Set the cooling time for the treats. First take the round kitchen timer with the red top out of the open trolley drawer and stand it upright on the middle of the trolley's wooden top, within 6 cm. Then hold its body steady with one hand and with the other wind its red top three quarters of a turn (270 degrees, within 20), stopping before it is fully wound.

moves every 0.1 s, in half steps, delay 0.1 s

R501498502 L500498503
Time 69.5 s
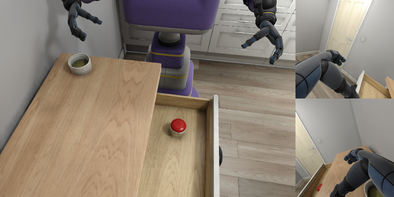C552 R444626428578547458456494411083t517489604i526592607m507592607e431645532 L588631399436546439433504574083t517511604i526408607m507408607e618643508

R505494493501498502500 L492498496500502497500
R511486478502494503500 L476500489503508495500
R523474451507488505500 L452502474507516489500
R536464426510484510500 L428504460509522483500
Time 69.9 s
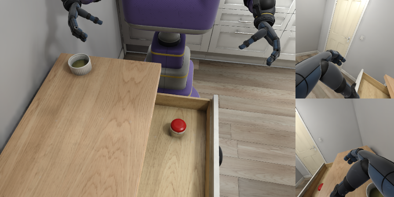C552 R446624425578549462459495409083t517489604i526592607m507592607e429645529 L584631397435549443436504577083t517511604i526408607m507408607e619643505

R542456408512480511500e463474356 L411504448511528478500
R547452402514478512500e475462343 L401504446514532476500
R549450400516476513500e487446345 L398506446514532476500
R549448400513476513500e502434351 L397506447513532474500
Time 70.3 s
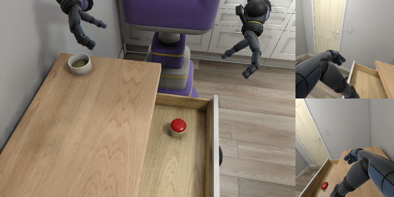C552 R454617407579557477472501404083t517489604i526592607m507592607e422639500 L567633387433562459452505587083t517511604i526408607m507408607e618643483

R548448403512478511500e516426362 L399504450513532474500
R549452407512478511500e526420375 L403504452513530477500
R540460425510482510500e527428402 L422502460512524483500
R529472449506488508500e523446436 L446500474508518488500
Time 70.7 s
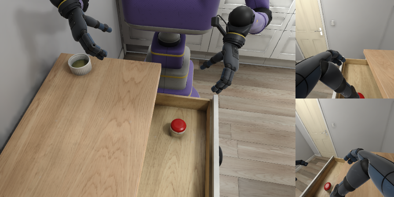C552 R465607386575566497489509401083t517489604i526592607m507592607e424623470 L545636375439577482474503597083t517511604i526408607m507408607e608638458

R516482475502494503500 L470498488502510493500
hold
R501496502500500500500
hold
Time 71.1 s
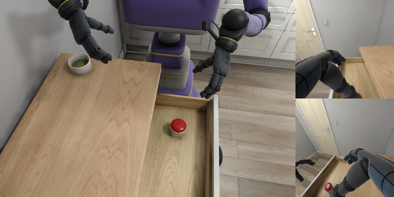C552 R469603379573568504494512401083t517489604i526592607m507592607e427616461 L537637372442581490483500598083t517511604i526408607m507408607e603634450

hold
R501498502
hold
R501496504 L501496504
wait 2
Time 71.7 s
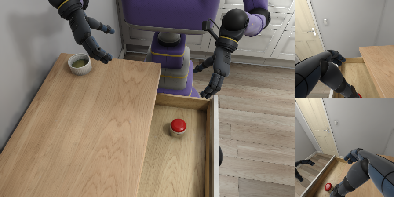C552 R469603379573569504494512401083t517489604i526592607m507592607e428616461 L537637372442581489483500598083t517511604i526408607m507408607e603634450

L501496502
E507490
E525465
E548432
E568405
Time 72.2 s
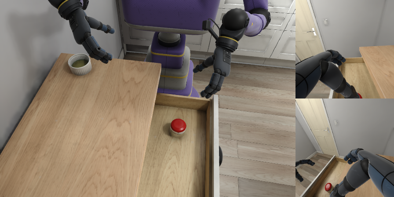C552 R469603379573569504494512401083t517489604i526592607m507592607e428616461 L537636372442581489483500598083t517511604i526408607m507408607e603634450

E577393
E572401
E552427
hold
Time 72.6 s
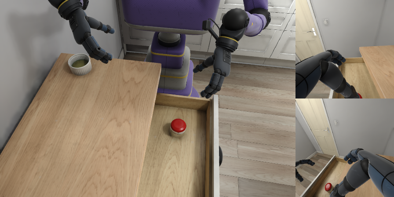C552 R469603379573569504494512401083t517489604i526592607m507592607e427616461 L537636372442581489483500598083t517511604i526408607m507408607e603634450

hold
hold
hold
hold
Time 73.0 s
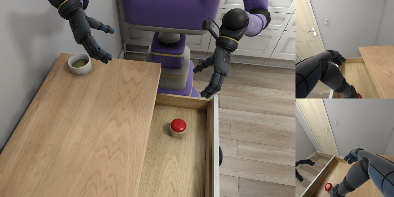C552 R469603379573569504494512401083t517489604i526592607m507592607e427616461 L537636372442581489483500598083t517511604i526408607m507408607e603634450

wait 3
R500496502 L500502502
Re502504493 L500508502e492514500
Re502508489 L501512504e487522499
R500496502e499510488 L500516502e489526498
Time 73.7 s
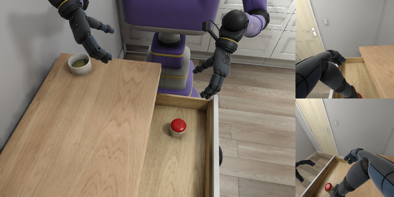C552 R469603379573569504494512401083t517489604i526592607m507592607e428616460 L537638372442581490483500598083t517511604i526408607m507408607e602636451

Re499510488 L499518502e489526498
R501496504e499514486 L499524502e491532498
Re498514484 L500528502e491536498
Re498516482 L500532502502500500500e491540498
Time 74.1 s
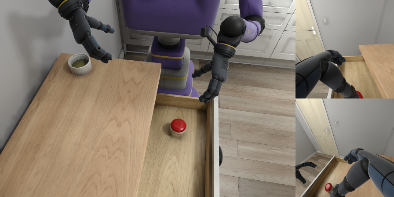C552 R469603379573569504494512401083t517489604i526592607m507592607e427619458 L537643372442581489482500598083t517511604i526408607m507408607e601642451

R500494502e497516480 L500534502e491542498
Re497518478 L500536502e491546498
Re499518478 L500538502e493548498
Re499520478 L500540502e494548499
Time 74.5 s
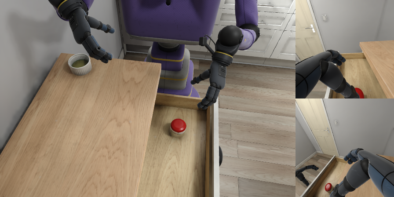C552 R469603379573569504494512401083t517489604i526592607m507592607e426623454 L537651371442581490482500598083t517511604i526408607m507408607e599651451

Re499518478 L500540502e494548499
Re497518478 L501542504e494548499
Re499516478 L500542502e494548499
Re499516478 L499540502e492548500
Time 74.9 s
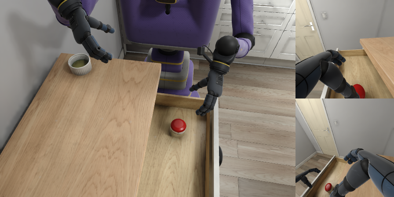C552 R469603379573569504494512401083t517489604i526592607m507592607e426627449 L537662372443581490482500598083t517511604i526408607m507408607e598662451

Re499516478 L499540502e491548498
R500498502e499516478 L500538502e493548498
Re499516478 L500536502e495546495
Re501514477 L500534502e495546495
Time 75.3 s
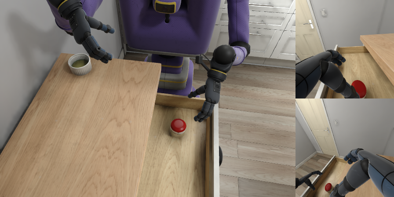C552 R469603379573569504494512401083t517489604i526592607m507592607e425631445 L537671372442581490482500598083t517511604i526408607m507408607e596673451

Re501514477 L500530502e492546494
Re501514477 L500526502e492544494
R500498502e500512482 L500522502e493536496
Re501508487 L500518502e493528498
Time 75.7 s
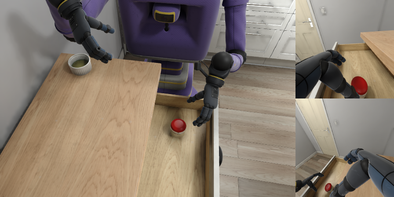C552 R469603379573569504494512401083t517489604i526592607m507592607e425634440 L537677372443581490482500598083t517511604i526408607m507408607e595683450

Re500506490 L499514504e494522499
R500500502 L501512504e494518501
L500506502e492512502
Le494506501
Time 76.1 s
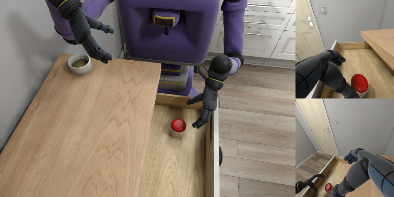C552 R469603379573569504494512401083t517489604i526592607m507592607e425635437 L537681372443581490482500598083t517511604i526408607m507408607e594688450

hold
hold
hold
L494518501t500498500i500502500m500501500
L486538501t500491502i500506501m500503500
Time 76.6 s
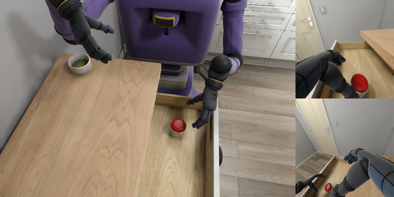C552 R469603379573569504494512401083t517489604i526592607m507592607e425636437 L537681372443581490482500598083t517511604i526408607m507408607e593689450

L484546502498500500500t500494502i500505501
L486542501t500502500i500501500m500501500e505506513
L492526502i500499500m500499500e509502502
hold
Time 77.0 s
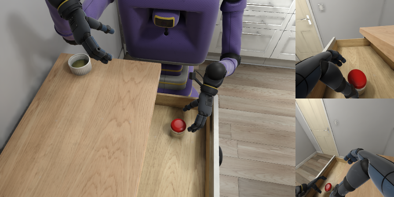C552 R469603379573569504494512401083t517489604i526592607m507592607e425636437 L534690372443581490482500598079t517506606i526412607m507412607e593690454

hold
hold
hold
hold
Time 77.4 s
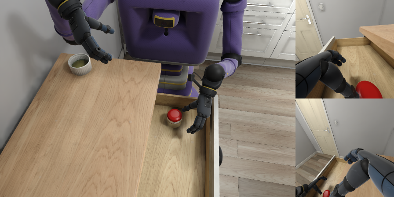C552 R469603379573569504494512401083t517489604i526592607m507592607e425636437 L534692372443581489482500598083t517509605i526411607m507411607e593691454

L506488501501506494500
L509478504503510487500
L501480514503510487500
L488492528502508489500
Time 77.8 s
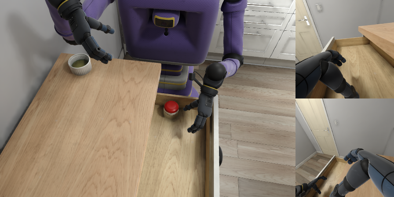C552 R469603379573569504494512401083t517489604i526592607m507592607e425636437 L535690372445583491485500599083t517509605i526411607m507411607e595689451

L479502534
L477508532
L486506520
hold
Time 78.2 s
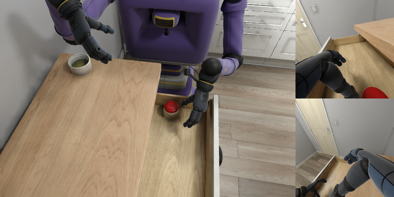C552 R469603379573569504494512401083t517489604i526592607m507592607e425636437 L531690378450586495490500599083t517510605i526411607m507411607e593690453

hold
hold
L500496502500508500500t500499501
L498496500500520500500
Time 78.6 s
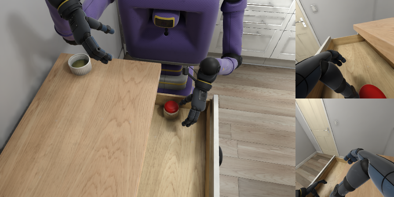C552 R469603379573569504494512401083t517489604i526592607m507592607e425636437 L531690379450586495490500599083t517510605i526411607m507411607e593690453

L498496499500534502500
L496496499503546503500
L494492499503552503500
L492492500503554503500
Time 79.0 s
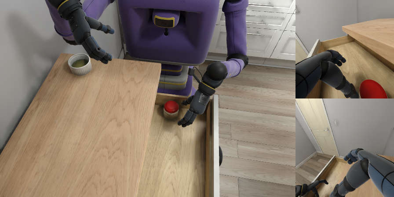C552 R469603379573569504494512401083t517489604i526592607m507592607e425636437 L529690379449585511518499598082t517508605i526411607m507411607e598687449

L492492500501554504500
L492492500501554506500
L490494500503554505500
L488496501505554503500
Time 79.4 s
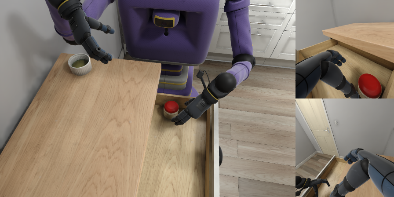C552 R469603379573569504494512401083t517489604i526592607m507592607e425636437 L528689379454584529552499586082t517508605i526411607m507411607e601681440

L486498503505554503500
L485500506505554503500
L485500508507554502500
L485502508507554502500
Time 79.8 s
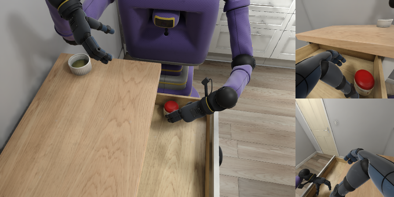C552 R469603379573569504494512401083t517489604i526592607m507592607e425636437 L525689379467581548581499558082t517508605i526411607m507411607e596674430

L483500506505552503500
L483500506504550501500
L489500507502538501500e460448462
L495498505502524501500e479456472
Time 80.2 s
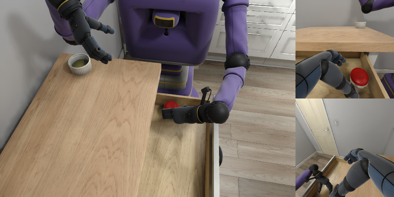C552 R469603379573569504494512401083t517489604i526592607m507592607e425636437 L522690381487578561598499522082t517508605i526411607m507411607e585664420

L500498502500512500500
hold
hold
L501496504
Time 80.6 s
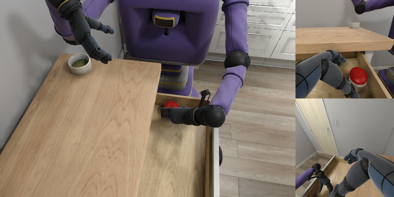C552 R469603379573569504494512401083t517489604i526592607m507592607e425636437 L521690381494578562599500510082t517508605i526411607m507411607e582659417

hold
hold
L498506509t500499501i500499500m500499500
L494516518t500494502i500503500m500501500
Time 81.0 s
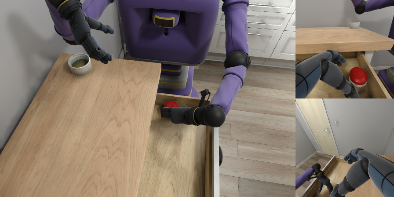C552 R469603379573569504494512401083t517489604i526592607m507592607e425636437 L521690381494578562599500510082t517508605i526411607m507411607e582659417

L492526525t500499501i500502500m500502500
L492532527t500493501i500505500
L494532528t500486502i500510501m500505501
L496532528t500503500i500500499m500500499
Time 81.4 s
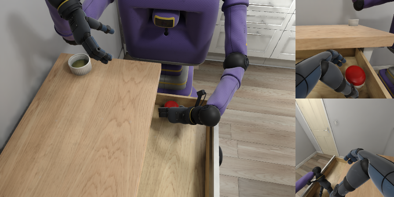C552 R469603379573569504494512401083t517489604i526592607m507592607e425636437 L519696385494578562599500510076t517504606i526412607m507412607e583663420

L498530525i500498499m500498499
L499528523t500509498
L498522519
L500516516
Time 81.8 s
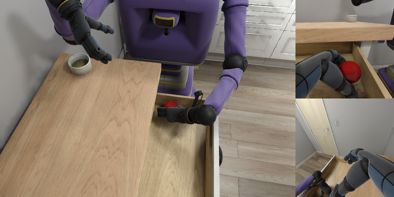C552 R469603379573569504494512401083t517489604i526592607m507592607e425636437 L518703390494578562599500510077t517505606i526413606m507413606e584668423

L500506510
hold
L500498502
hold
Lt500494500i500506500m500506500
hold
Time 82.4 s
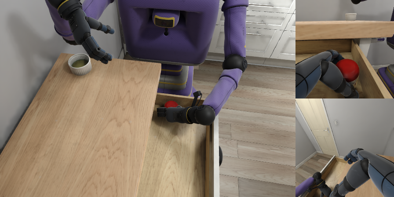C552 R469603379573569504494512401083t517489604i526592607m507592607e425636437 L518705392494578562599500511078t517507605i526413606m507413606e585670425

Lt500495500i500506500m500506500
Lt500495500i500506500m500506500
Lt500495500i500506500m500506500
Lt499500500i500505500m500505500
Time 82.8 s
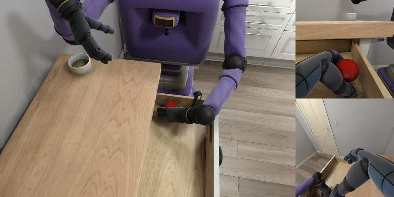C552 R469603379573569504494512401083t517489604i526592607m507592607e425636437 L518705392494578562599500511066t517501606i526419606m507419606e585670425

Lt500501500i500505500m500505500
Li500505500m500500501
Li500505500m500499500
Li500505500
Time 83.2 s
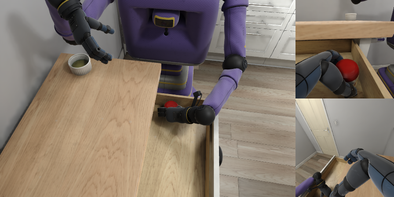C552 R469603379573569504494512401083t517489604i526592607m507592607e425636437 L518705392494578562599500511059t517500606i526425606m507425606e585670425

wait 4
Li500501500m500501500
Lt500489501i500507500m500504500
Lt501478500i500515498m500508499
Lt501470498i500520496m500511499
hold
Lt501471497i500520496m500511499
L500494502
R498500499499500504500 L504484499
R492504494498498509500e486490503 L507470496
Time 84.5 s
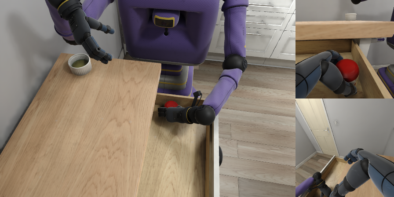C552 R469603379573569504494512401083t517489604i526592607m507592607e425636437 L518705392494578562599500511055t517497606i526427607m507427607e585670425

R487512487497494513500e477484508 L510448489500498502500
R479518482494492518500 L511426485500496502500
R474522476493490524500 L510406483500492500500
R473524472494490528500 L510398481500484500500
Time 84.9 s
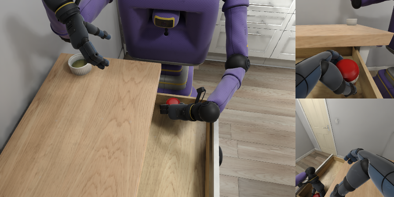C552 R465606376565575505497509400083t517489604i526592607m507592607e421633438 L520695390492578562599500512055t517497606i526427607m507427607e587668423

R470526470494490528500 L507390480500476500500
R470528470492488529500 L501388479500470500500e520468481
R468528471492488529500 L484400477500464502500
R470528470492490529500 L468418477500458502500
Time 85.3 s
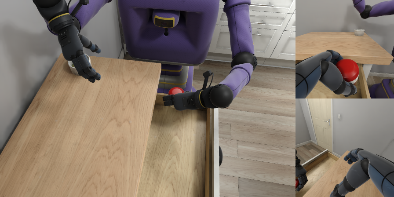C552 R459612369550586506503506400083t517489604i526592607m507592607e420629438 L521675385484578561597500525055t517497606i526427607m507427607e592662419

R471530472492490529500 L447440476500452500500
R471530472494490528500 L430458474500450500500
R470528470494490528500 L418474475500448500500
R473526472492488529500 L408484475498446500500e461490493
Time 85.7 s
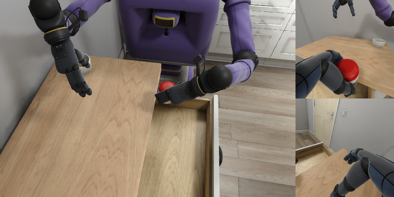C552 R451620361527596505511502401083t517489604i526592607m507592607e420626438 L510659378463577551581500559055t517497606i526427607m507427607e589659417

R475524475494490526500 L401490472498446500500e454482490
R481520480495492522500e498482500 L394496472498446500500e435484493
R486514485495494515500e485472508 L390502471498446500500
R488508493496496509500e483472508 L390504471498448500500
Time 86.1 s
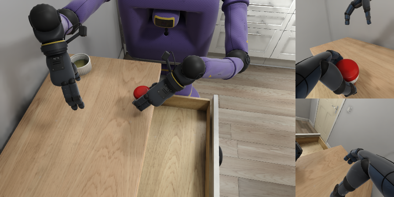C552 R445626355508600502519500402083t517489604i526592607m507592607e420623437 L488657371446577533552499586055t517497606i526427607m507427607e578656415

R494502499e493482504 L394504470498452500500e410460501
L398506469498454500500e413438498
R502498501500500500500 L408506469496460501500e414426502
L419506472496466501500e410424511
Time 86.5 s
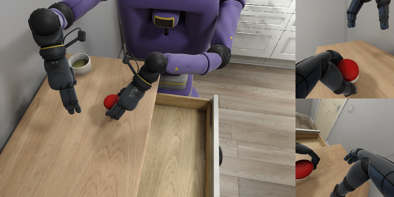C552 R443628354504600500521500402083t517489604i526592607m507592607e417619439 L464659363438577513518498598055t517497606i526427607m507427607e559648415

L441504477498472499500e417434522
L461500485498480499500e432448525
L482498492498488500500e459468518
Le481490507
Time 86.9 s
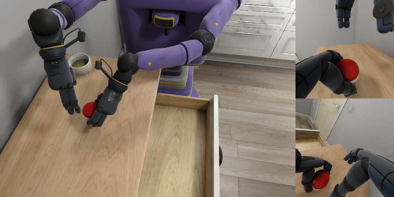C552 R443628353504600500521500402083t517489604i526592607m507592607e418619439 L449661358437578500498499600055t517497606i526427607m507427607e543634419

L504498501
hold
hold
hold
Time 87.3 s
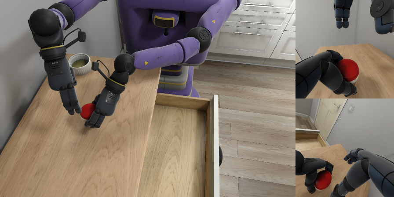C552 R443628353504600501521500402083t517489604i526592607m507592607e418619439 L448661357437578498496499600055t517497606i526427607m507427607e541633420

R503496505
L505496505
hold
R505496503
hold
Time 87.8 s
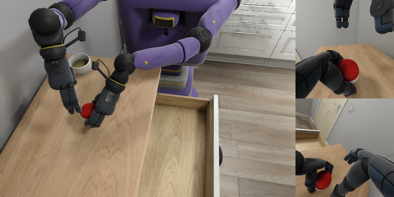C552 R443628354504600501521500402083t517489604i526592607m507592607e417619439 L448661358437578498496500600055t517497606i526427607m507427607e541633419

R503496503 L505494503t500472497
L505498503
L505510503
L505522505e498504500
L505526503e498498500
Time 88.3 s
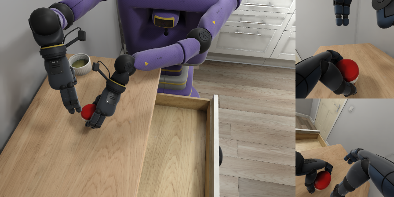C552 R443628354504600500521500402083t517489604i526592607m507592607e417619439 L448663358437578498496499600055t517497606i526427607m507427607e541634419

L504522501498500500500e496496501
L505514503e496498501
L505506503e496498501
L505500503
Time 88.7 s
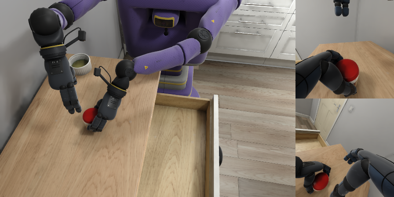C552 R443628354504600500521500402083t517489604i526592607m507592607e417619439 L448668358437578498496500600055t517497606i526427607m507427607e542634419

hold
hold
L503500503
L503502503
hold
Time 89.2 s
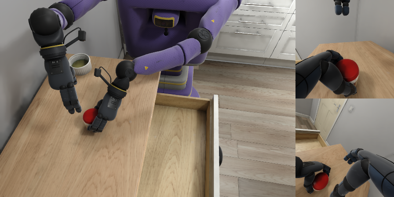C552 R443628354504600501521500402083t517489604i526592607m507592607e417619439 L448669358437578498496500600055t517497606i526427607m507427607e542634419

L505502503
hold
L503502503
hold
hold
